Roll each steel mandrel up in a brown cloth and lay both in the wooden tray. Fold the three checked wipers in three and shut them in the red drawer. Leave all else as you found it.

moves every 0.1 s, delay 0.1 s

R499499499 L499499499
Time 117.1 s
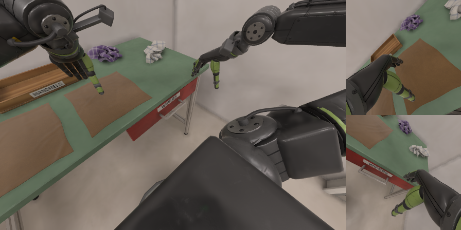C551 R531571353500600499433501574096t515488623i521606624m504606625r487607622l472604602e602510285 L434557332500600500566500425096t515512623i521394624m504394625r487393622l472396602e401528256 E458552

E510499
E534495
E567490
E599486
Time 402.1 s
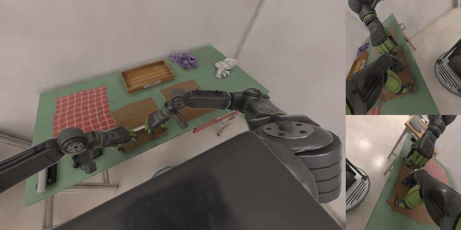C557 R479636311498600499406498465044t515518625i521576625m504576625r487577622l472579609e577591322 L446635294503600501414503450043t515482624i521424625m504424625r488423622l472421609e371571230 E475558

L501499499
hold
hold
R500500499
R500502499 L500502500
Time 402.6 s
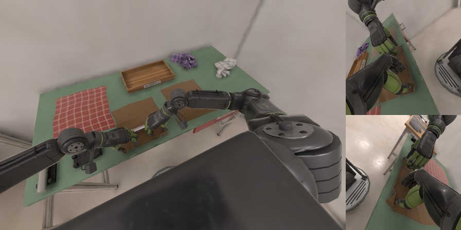C557 R479636311498600499406498465044t515518625i521576625m504576625r487577622l472579609e577591322 L446635294503600501414503450043t515482624i521424625m504424625r488423622l472421609e371571230 E475558

R500504499 L500504499e501499503
R501505500 L501505499
R501506500 L501506499
R501507499 L501507499
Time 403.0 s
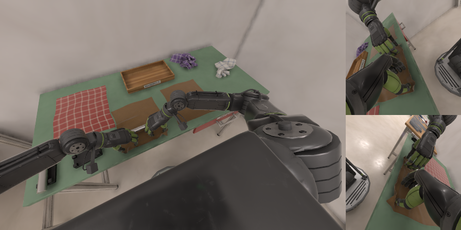C557 R479638311498600499406498465044t515518625i521576625m504576625r487577622l472579609e577592321 L446637294503600501414503450043t515482624i521424625m504424625r488423622l472421609e371571231 E475558

R500507499 L501506499
R500506499 L500505499
R501504499 L500505499
hold
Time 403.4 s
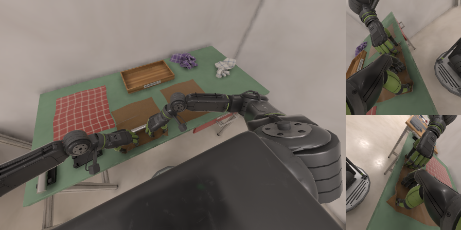C557 R479641311498600499406497465044t515518625i521576625m504576625r487577622l472579609e577593321 L446641294503600501414503450043t515482624i521424625m504424625r488423622l472421609e372573231 E475558

hold
hold
R500501499t501505500i500496500m500495500r500494500l500494500 L501500500t500495500i500505500m500505500r500505500l500506500
R499501499 L502500500
R498501498i500496500m500495500r500494499l500494500 L503500500i500505500m500505500r500505500l500506500
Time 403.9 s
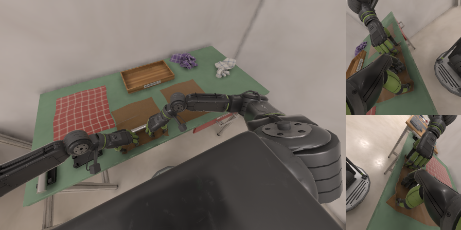C557 R479641311498600499406498465040t515519625i521574625m504574625r487574622l472575609e577593321 L446641294503600501414503450039t515481624i521427625m504426625r488426622l472424609e372573231 E475558

R498501498t500505500i500496500m500495500r500494499l500495500 L503500500t500496500i500504500m500505500r500505500l501506500
R499501498t500505500i500496500m500495500r500494500l500495500 L503500500i500504500m500505500r500505500l501505500
R499501498t500505500i500496500m500495500l500495500 L503500500t500496500i500504500m500505500r500505500l500505500
R498501498t500505500i500496500m500495500r500495500l500495500 Lt500496500i500504500m500505500r500505500l500505500
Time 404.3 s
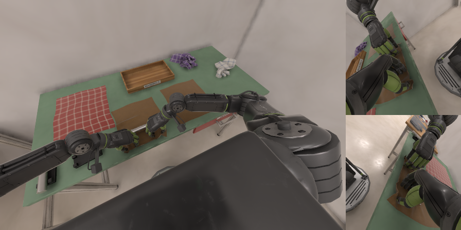C557 R478641311498600499406498465030t515524625i521569625m504567625r487567622l472569609e576593321 L447641295503600501414503450029t515477624i521432625m504433625r488432622l473431609e372573232 E475558

R498502498t500506500i500496500m500495500r500495500l500495500 L503500500t500496500i500504500m500505500r500505500l500505500
R499502498t500506500i500496500m500495500r500495500l500495500 L503500500t500496500i500505500m500505500r500505500l500505500
R499501498t501506500i500496500m500495500r500495500l500495500 L503500500t500496500i500505500m500505500r500505500l500505500
R499501498t501506500i500496500m500495500r500495500l501495500 L503500501t500495500i500505500m500505500r500505500l500505500
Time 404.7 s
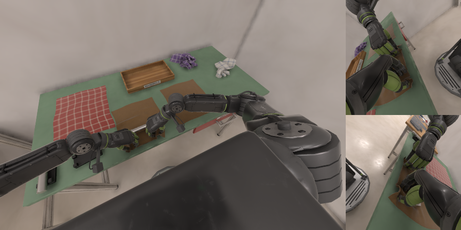C557 R477641311498600499406498465020t514528625i521565625m504562625r487561622l472563609e575594321 L448641295503600501414503450021t515473624i521437625m504438625r488438622l472437609e372574233 E475558

R498502498t501506500i500496500m500495500r500495500l501495500 Lt500495500i500505500m500505500r500505500l500505500
Rt500506500i500496500m500495500r500495500l500495500 L502500500t500495500i500505500m500505500r500505500l500505500
R499501498t500506500i500495500m500495500r500495500l500495500 L502500500t500495500i500505500m500505500r500505500l500505500
R499501498t500506500i500495500m500495500r500494500l500495500 L503500500t501495500i500505500m500505500r500505500l500505500
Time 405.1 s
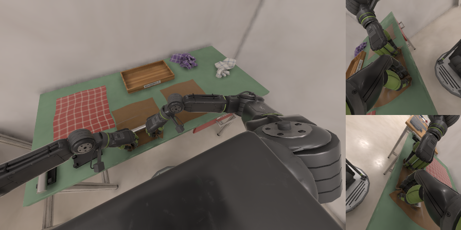C557 R476641310498600499406498465008t515535625i521560625m504556625r487555622l472556609e574594321 L449641295503600501414503450009t514468624i521443626m504444625r487444622l472443609e373574234 E475558

R498502498t501507499i500495500m500495500r500494500l500495500 L503500501t501495500i500506500m500505500r500505500l500505500
Rt501508499i500495500m500495500r500495500l500496500 L502500500t500495500i500506499m500505500r500505500l501505500
Rt501505500i500494500m500495500 Lt500495500i500506499m500505500r500504500l501503500
Rt501503499i500493499 Lt500493499
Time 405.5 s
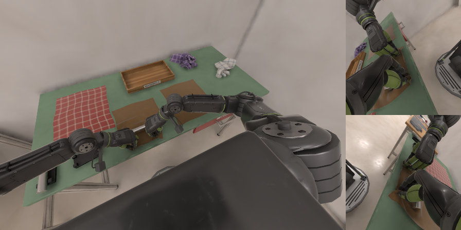C557 R475641310498600499406498465000t514539625i521555626m504551626r487548622l472550609e573595321 L450641296503600501414503450000t515464625i521449626m504450626r487450622l472450609e373574235 E475558

Rt501504498m500497498 Lt501491497i499505498m500503498
Rt502517495i499491497m500494497 Lt502479492i499511495m501507496
Rt503529489i498486494m500492495 Lt503469487i498517493m501509495
Rt504536484i498482492m501490495 Lt504466485i498517492m501510495
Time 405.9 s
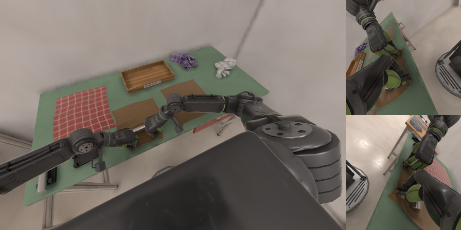C557 R475641310497600499406497465000t515538626i522552626m504549626r487547622l472549609e573595321 L450641296503600501414503450000t515464625i521451625m504452626r487453622l473451609e373574235 E475558

R501500500499500500500 L500499499
R501498500498500499500t505534484i499480491 L500497500499500500500
R501496500 L500495501
R500494501499500499500 L500494501498500499500
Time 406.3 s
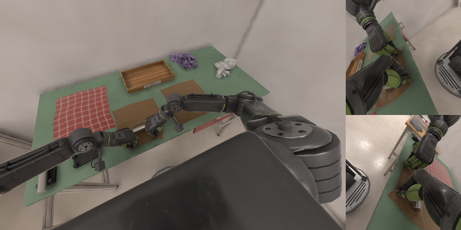C557 R476641310498600498406498465000t515541625i520554627m504549626r487547622l472549609e573594321 L450640296503600500414503450000t516462625i521449626m507452626r487453622l473451609e373574235 E475558

R500493501498500499500 L500493500498500499500
R500493500 L500493501499500499500
R500494500498500500500 L500494501499500499500
R500494500 L500495500
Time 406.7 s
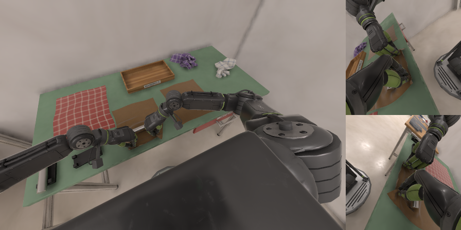C557 R475639310499600495406498465000t516541625i522554627m505549626r487547622l472549609e573593322 L450638296504600498414503450000t516462625i521449626m507452626r487453622l473451609e373573235 E475558

R500496500 L500497500499500500500
hold
L501499499
hold
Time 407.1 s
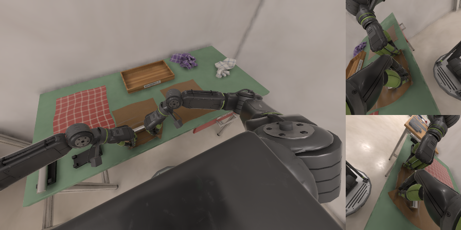C557 R475638310499600494406497465000t516541625i522554627m505549626r487547622l472549609e572593323 L449637296505600497414502450000t516462625i521449626m507452626r487453622l473451609e373572236 E475558

hold
hold
hold
hold
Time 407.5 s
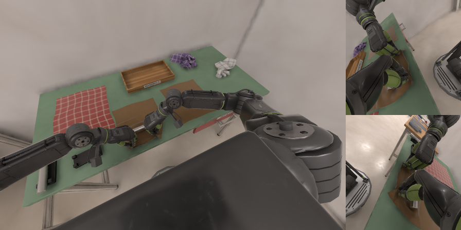C557 R475638310499600494406497465000t516541625i522554627m505549626r487547622l472549609e572593323 L449637296505600497414502450000t516462625i521449626m507452626r487453622l473451609e373573236 E475558

hold
hold
hold
hold
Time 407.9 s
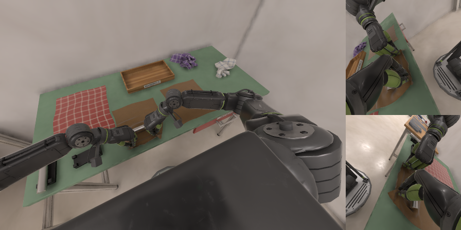C557 R475638310499600494406497465000t516541625i522554627m505549626r487547622l472549609e572593323 L449637296505600497414502450000t516462625i521449626m507452626r487453622l473451609e373573236 E475558

hold
hold
hold
hold
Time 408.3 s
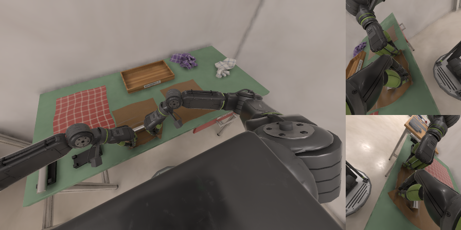C557 R475638310499600494406497465000t516541625i522554627m505549626r487547622l472549609e572593323 L449637296505600497414502450000t516462625i521449626m507452626r487453622l473451609e373573236 E475558

hold
hold
hold
hold
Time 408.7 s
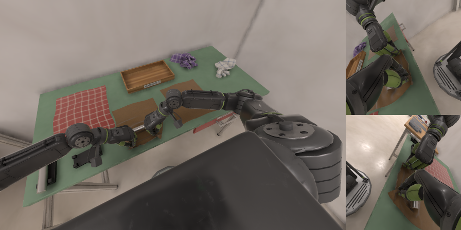C557 R475638310499600494406497465000t516541625i522554627m505549626r487547622l472549609e572593323 L449637296505600497414502450000t516462625i521449626m507452626r487453622l473451609e373573236 E475558

hold
hold
hold
hold
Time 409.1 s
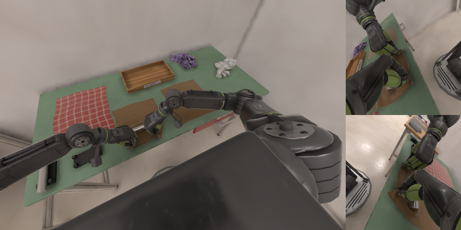C557 R475638310499600494406497465000t516541625i522554627m505549626r487547622l472549609e572593323 L449637296505600497414502450000t516462625i521449626m507452626r487453622l473451609e373573236 E475558

hold
hold
hold
hold
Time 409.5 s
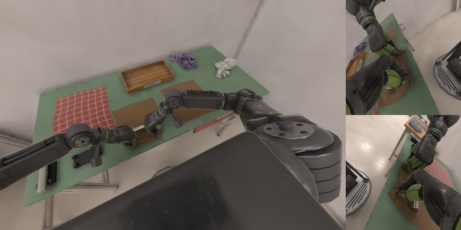C557 R475638310499600494406497465000t516541625i522554627m505549626r487547622l472549609e572593323 L449637296505600497414502450000t516462625i521449626m507452626r487453622l473451609e373573236 E475558

hold
hold
hold
hold
hold
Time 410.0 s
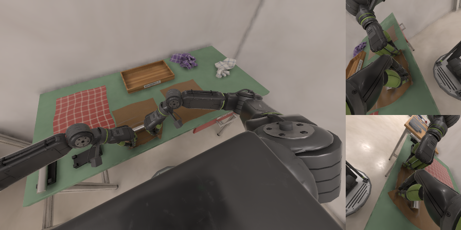C557 R475638310499600494406497465000t516541625i522554627m505549626r487547622l472549609e572593323 L449637296505600497414502450000t516462625i521449626m507452626r487453622l473451609e373573236 E475558

hold
hold
hold
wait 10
R499497501498500499500 L499496501498500499500
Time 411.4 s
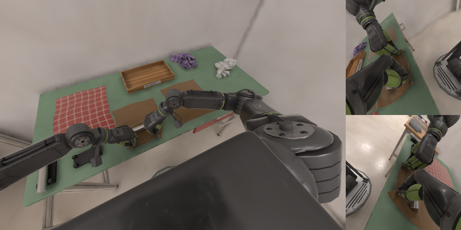C557 R475638310499600494406497465000t516541625i522554627m505549626r487547622l472549609e572593323 L449637296505600497414502450000t516462625i521449626m507452626r487453622l473451609e373573236 E475558

R498495503497500498500 L498494503497500498500
R498494505496500498500 L498493505497500498500
R498493505496500498500 L498492506496500498500
R497493506496500498500 L497492507495500498500
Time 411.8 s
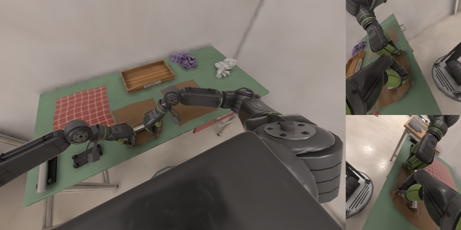C557 R475636312502599489406498466000t516541625i522554627m505549626r487547622l472549609e571592324 L449635298507599492414502450000t516462625i521449626m507452626r487453622l473451609e373572237 E475558

R497494506495500498500 L497492507495500498500
R497495507495500497500 L497493508495500498500
R497495507495500497500 L496493509495500498500
R496495508494500498500 L495494510494500497500
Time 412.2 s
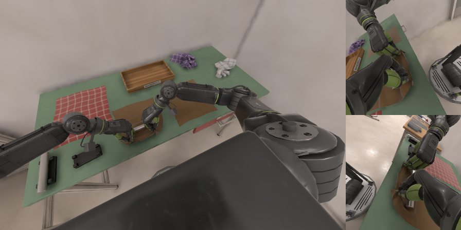C557 R473634314505598483406499466000t516541625i522554627m505549626r487547622l472549609e567591326 L447632301510598485414501450000t516462625i521449626m507452626r487453622l473451609e374571240 E475558

R496495509494500497500 L495494510494500497500
R496495509494500497500 L495495511494500497500e504498512
R496496510494500497500 L494496512494500497500
R496498510493500497500 L495497512493500497500
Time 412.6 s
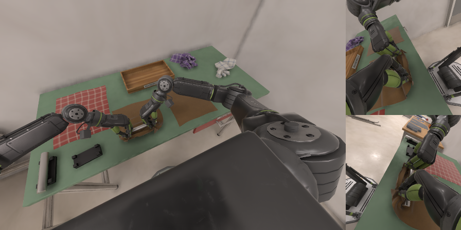C557 R472632318510596474406500466000t516541625i522554627m505549627r487547622l472549609e562591327 L445630305514596476414500450000t516462625i521449626m507452626r487453622l473451609e375571244 E475558

R495499510493500497500 L495498512493500497500
R495499510492500497500 L495500512492500497500
R495500510492500496500 L494501512492500496500
R496501510492500496500 L494502512492500496500
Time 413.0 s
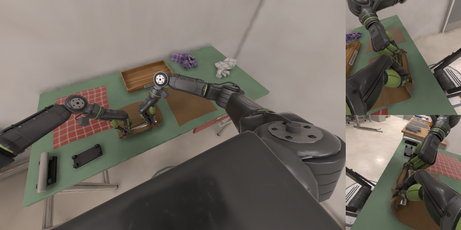C557 R469632323515591462406501465000t516541625i522554627m505549627r487547622l472549609e556591329 L443629311520591464414499450000t516461625i521449626m507452626r487453622l473451609e379572250 E475558

R496502509492500496500 L495504511492500496500
R496502509492500496500 L496504510491500496500
R496502508492500496500 L496504509491500496500
R497503507492500496500 L496504508492500497500
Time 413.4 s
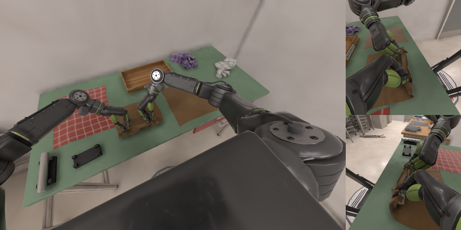C557 R468633326520585452406502465000t516541625i522554627m505549627r487547622l472549609e548590330 L441631315525585454413498450000t516461625i521449626m507452626r487453622l473451609e384575257 E475558

R497503506492500496500 L497504506493500497500
R498503505493500496500 L497504505493500497500
R499504504494500497500 L498505505493500497500
R499504503494500497500m500490494 L498505504494500497500
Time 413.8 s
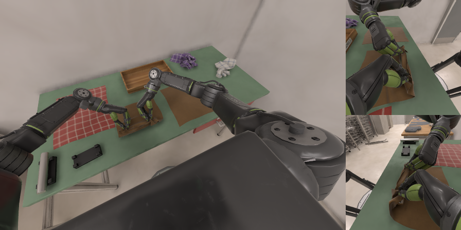C557 R466634329525577441406504465000t516541625i522554627m505549627r487547622l472549609e540590330 L439633318530577443413497450000t516461625i521449626m507452626r487453622l473451609e390577263 E475558

R499505502495500497500 L499504503494500498500
R501504501497500498500 L500502501
R502502499 L501501499499500500500
hold
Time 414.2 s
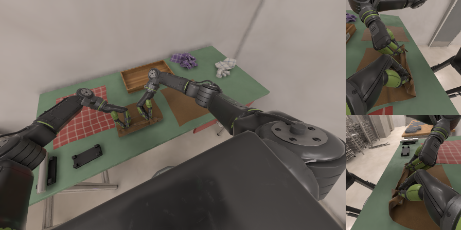C557 R466635331527572436406504465000t516541625i522554627m502547625r487547622l472549609e535589329 L439634320532572438413496451000t516461625i521449626m507452626r487453622l473451609e395579268 E475558

hold
hold
hold
hold
L501499499
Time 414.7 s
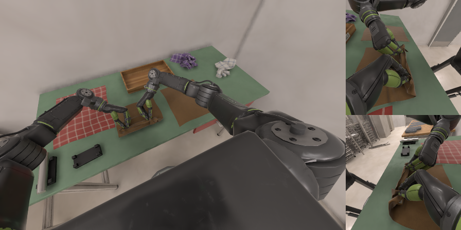C557 R466635331527572436407504465000t516541625i522554627m502547625r487547622l472549609e534589329 L439635320532572438413496450000t516461625i521449626m507452626r487453622l473451609e395579268 E475558

Lm498510494
R502502499t502526488i498485493m502497497r500504500l499503501 L500499499t502475488i498514494m498506495r500497500l499496501
R503502500t500505496i499500498m501509500r500510501l498511501 L499499499t501494496i500496500m498493499r499486501l498487501
R503501500t499484500i499513500m501520501r500520501l500518501 L498499499t500513499i500484500m498481500r499477500l499480501
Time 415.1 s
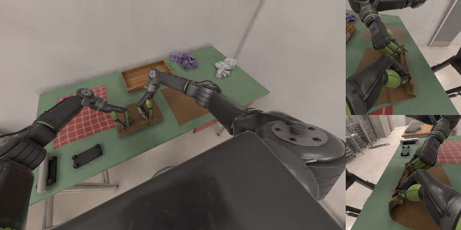C557 R466635331527572436407504465000t516542625i522555627m503548625r487549622l471551610e534589329 L438635320532572438413496451000t515461625i520448626m505451626r487451622l472449610e395579268 E475558

R503501500t499479500i499516499m500519501r500520500l501518500 L498499498t500519500i500481499m499479500r500482500l501481499
R503500501t499479501i499517499m501516501l501511499 L498499498t500520501i500484499r501492499l502491499
R503500501t499487500m501516500r500508499l502507499 L498499499t500509501m500492500r501495500l501493499
R503499501t499492499i500503500m501508500l501505499 L498499499m500497500
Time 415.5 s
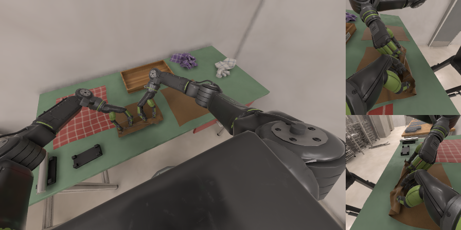C557 R467635332527572436407504465033t515523625i521572625m504569625r487570622l472570610e535589329 L437635319532572438413496451034t515478624i521429625m504430625r487431622l473429610e395579268 E475558

R502499501t500499499m500503500 L498499499r500497500
R502499501t500502500i500501500m500501500 L498499499t500499500
R502499501t501508500i500499500r500498500l500498500 L498499499
R502498502t501513499i500496500m500499500 L498499498
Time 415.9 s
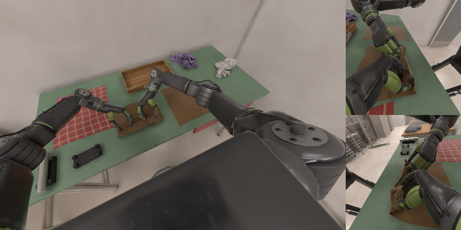C557 R467636332527572436407504465040t515520624i521575625m504575625r487573622l473575609e535589329 L436635320532572438413496450036t515479625i521427625m504428626r488427622l472425609e395579268 E475558

R502498502t501517497i500492499m500496500r500498500 L498499498
R502499501r500498500l500499500 L498499498
R502499501t500505499m500496500r500496500l500497500 L498499499
R502499500t500498501r500496500l500496500
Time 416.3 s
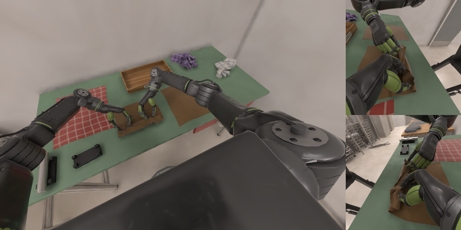C557 R468636334527572436407504465019t516536622i521568625m504572625r487571622l473572609e534589329 L435635319532572438413496451036t515479625i521427625m504428626r488427622l472425609e394579267 E475558

Rt499495502i500501501r500497500l500496500
Rr500498500
Rt499497501r500498500l500498500
Rr500498500
Rt500498500
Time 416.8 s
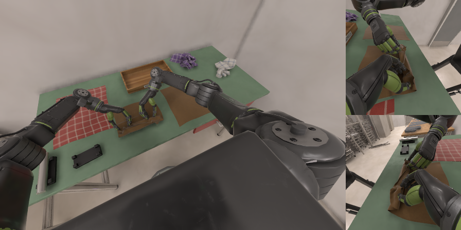C557 R468636334527572436407504465022t515532624i521568625m504570625r487565622l472567609e534589330 L435635319532572438413496451036t515479625i521427625m504428626r488427622l472425609e395579268 E475558

Rl500499500
L501498498
hold
Rt500499501i500501500
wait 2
R500497503502500501500 L498497502503500501500
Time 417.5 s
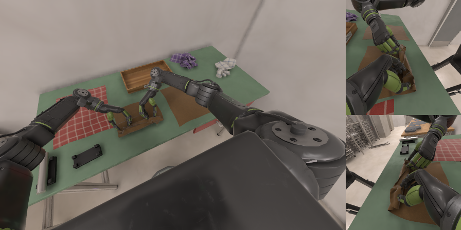C557 R468636334527572436407504465024t515530624i521569625m504570625r487564622l472566609e534589330 L435635319532572438413496451036t515479625i521427625m504428626r488427622l472425609e394579267 E475558

R499495507505500502500 L496496505505500502500e499493503
R499494509507500503500 L495494505506500503500
R500492508508501504500t500492500i500503500m500502501r500508500l500508500 L495492504507500504500
R501490505509502504500t500491500l500509500e514494505 L496490502509499505500
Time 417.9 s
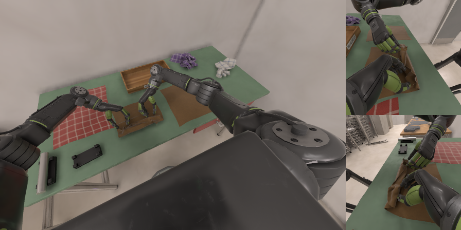C557 R468635337526576441406504465025t515530625i521569625m504570625r487564622l472566609e535587330 L433634321530576443413496450036t515479625i521427625m504428626r488427622l472425609e393577267 E475558

R503489503510502503500t500493500i500503500 L498489499510497506500
R504487502511502503500 L498488497510497506500
R505486502511503504500r500501500 L498487497510497506500
R505485501510503504500 L498486498509497505500
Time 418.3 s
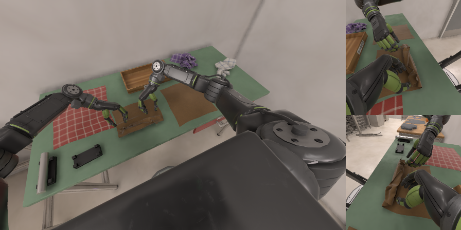C557 R468630340519587454405504469036t515522625i521572625m504572626r487572622l472575609e543585332 L431630322523587456415496447036t515479625i521427625m504428626r488427622l472425609e386573261 E475558

R506485501509503503500 L499485498508497505500
R506486501509502503500 L500486498507498505500
R505487501507502502500 L500488498506499504500
R503492500504501501500 L500493498504499502500
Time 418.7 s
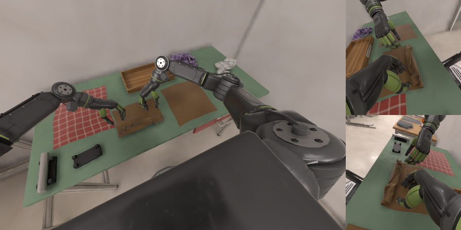C557 R470624341513593466404504473036t515521625i521572625m504572626r487573622l472575609e553583333 L430624322518593468418496443036t515479625i521427625m504428626r488427622l472425609e380568255 E475558

L500497499
hold
hold
E502500
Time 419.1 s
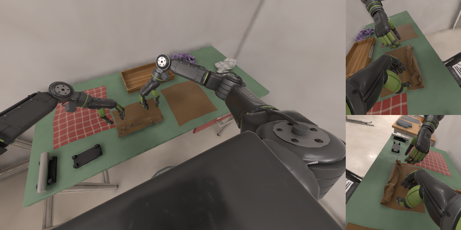C557 R470623342512594468404504474036t515521625i521572625m504572626r487573622l472575609e554583333 L430623322517594470418497443036t515479625i521427625m504428626r488427622l472425609e379567253 E475558

E518500
E547500
E581500
E610500
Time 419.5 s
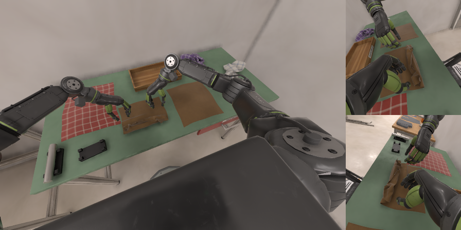C557 R482623344509594467401504484036t515521625i521572625m504572626r487573622l472575609e565583326 L440623329514594468412497452036t515479625i521427625m504428626r488427622l472425609e382567266 E481558

E627500
E629500
E614500
E585500
